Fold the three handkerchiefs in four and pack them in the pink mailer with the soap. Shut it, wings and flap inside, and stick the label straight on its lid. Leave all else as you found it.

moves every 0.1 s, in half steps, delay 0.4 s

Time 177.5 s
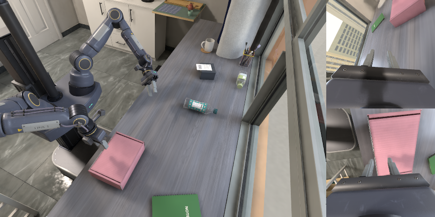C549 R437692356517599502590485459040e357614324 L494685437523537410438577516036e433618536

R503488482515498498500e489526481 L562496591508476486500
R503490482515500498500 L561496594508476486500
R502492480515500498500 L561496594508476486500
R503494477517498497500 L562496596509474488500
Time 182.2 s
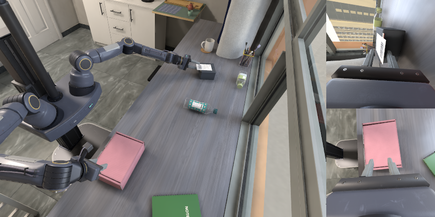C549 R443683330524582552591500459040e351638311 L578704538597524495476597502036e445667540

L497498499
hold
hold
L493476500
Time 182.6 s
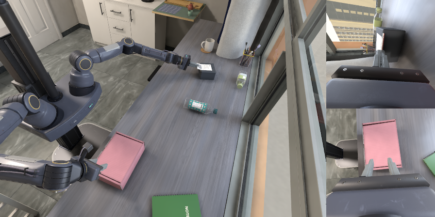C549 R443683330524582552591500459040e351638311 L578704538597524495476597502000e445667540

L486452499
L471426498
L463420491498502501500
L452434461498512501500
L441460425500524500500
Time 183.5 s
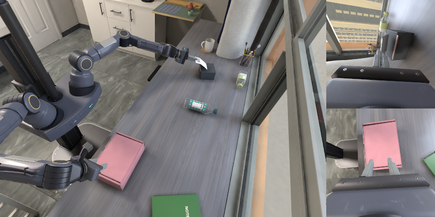C549 R443683330524582552591500459040e351638311 L570688534597525492475597502000e438656547

L438500395500532500500e490488506
L437498393500534500500e492482502
L435500394498534501500e497484499
L432500394497532499500e501486497
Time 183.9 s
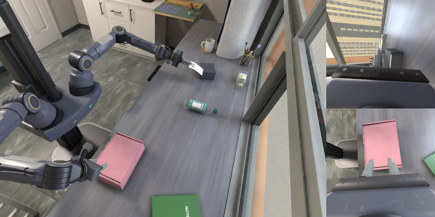C549 R443683330524582552591500459040e351638311 L557686513593524471477597507000e430653553

L434498397499532498500e506488494
L434500397500532500500
L434500397500532500500
L434498397500532500500
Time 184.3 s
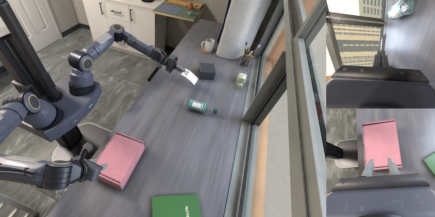C549 R443683330524582552591500459040e351638311 L544686491583524450479597511000e428651554

L435498399499532498500
L432498398499532498500
L432500398500532500500
L434498402500532500500
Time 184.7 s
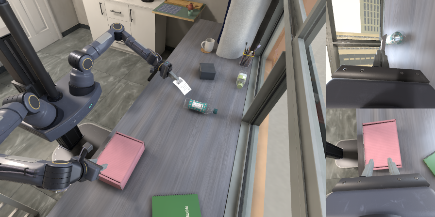C549 R443683330524582552591500459040e351638311 L531686470570523433483597515000e429648553

L431498399500532500500
L432500401500532500500
L432500401500532500500
L431500399498532501500
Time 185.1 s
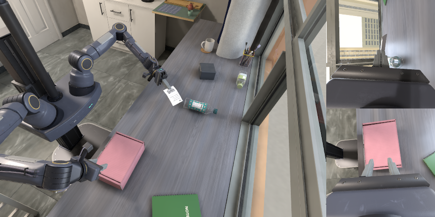C549 R443683330524582552591500459040e351638311 L517686448553522418487597518000e434646549

L431498404497530499500
L431498404499532498500
L432500405500532500500
L431498404500532500500
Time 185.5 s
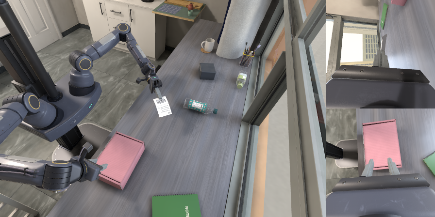C549 R443683330524582552591500459040e351638311 L503687427533522408492597521000e443643540

L432498405500530500500
L433498407499530498500
L431498404499532498500e536484401
L432500405500532500500e531486397
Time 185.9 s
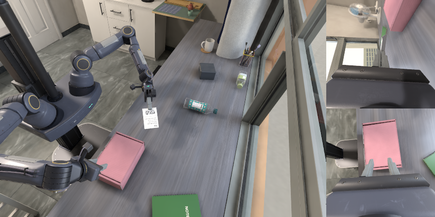C549 R443683330524582552591500459040e351638311 L489687406511521403497598521000e452642528

L433498407500530500500
L431500408500530500500
L432498410499530498500e509488387
L436500417499528498500e502492391
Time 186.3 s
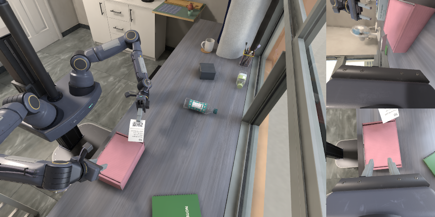C549 R443683330524582552591500459040e351638311 L475687385489521403502598521000e460640510

L459498448500518500500e500500431
L486498483e500504477
Le501502497
hold
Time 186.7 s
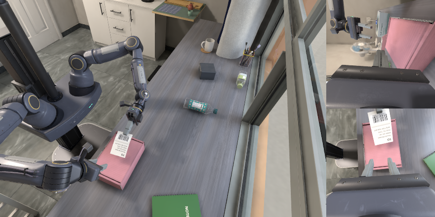C549 R443683330524582552591500459040e351638311 L462687368470521407506598520000e464638487

R500500504 L499504503
R506514515500498500500 L503520501499498498500
R514528529 L505538501499496498500
R518536536500498500500 L506542503
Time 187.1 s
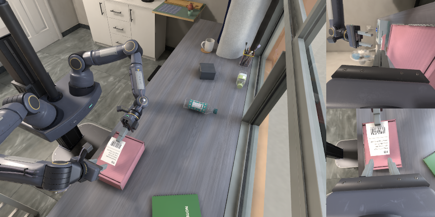C549 R443683330524582553591500459040e351638311 L455687358460521411508598519000e464638479

R516536537500498500500e519524496 L503534505498498501500
R515536535500498500500e521524497 L502524508
R514534533500498500500e520522498 L501522511
R510520522 L503520510
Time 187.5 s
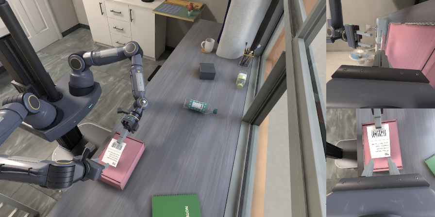C549 R444686332523582553591500460040e353639311 L456691358461521410509598519000e465642479

R503506510 L501520509
L500518507e499500491
L500516507
L500510504
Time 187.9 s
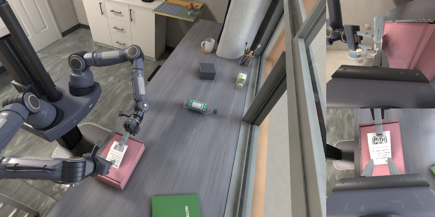C549 R448694339522582553592500461040e356643310 L457698359462520410508598518000e466647479

hold
hold
hold
hold
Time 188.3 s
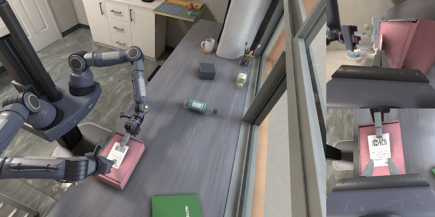C549 R449695340522582553592500461040e357644310 L457702361462520410508598518000e466648478

hold
R499498503 L500498504
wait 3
R502518512
R506538519
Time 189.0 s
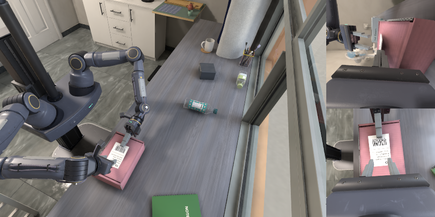C549 R449695340522582553592500461040e357644310 L457703361462520410508598518000e466648479

R506542519498498501500
R502534512
R500526507499500498500
R499520503
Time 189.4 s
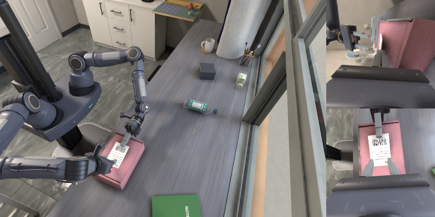C549 R449695340522582553592500461040e357644310 L458703361462520410508598518000e466648479

R498512501
hold
hold
L498496501500500500512
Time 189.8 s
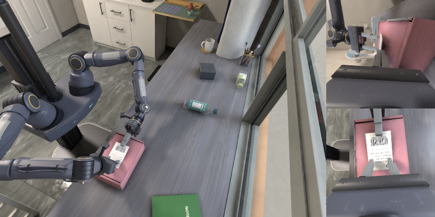C549 R450703344522582553592500462040e359648310 L458703361462520410508598518000e466648479

L498494501
L497494499502500499500
L497494499
L497494499
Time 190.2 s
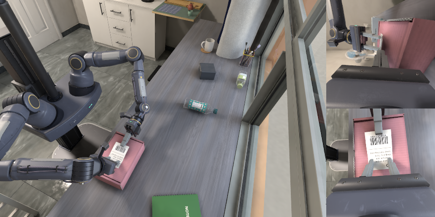C549 R450705344523582553592499462039e359648310 L458703361462520410508598518000e466648479

L498494501
hold
hold
hold
